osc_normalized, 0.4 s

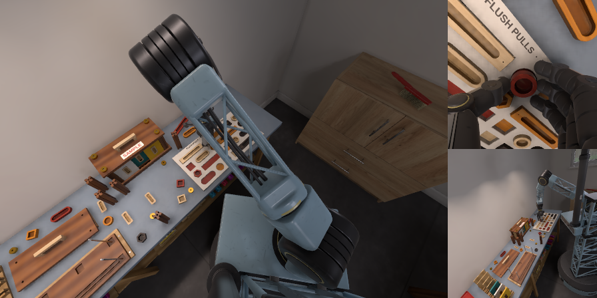R 549 390 826, 1 0 -100, 99 15 0, 37, tips 0 -29 175, 30 25 177, 0 31 178, -30 25 177. Base. Camera 5 213 1723, 48 7 -87, 14 -99 0

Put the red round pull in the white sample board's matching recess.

[0.003, 0.000, -0.017, 0.000, 0.000, 0.000, 0.70, 0.000, -0.006, 0.004, 0.000, 0.000, 0.000, 0.000, 0.009, 0.000, 0.000, 0.000, 0.000, 0.000, 0.000, 0.000]
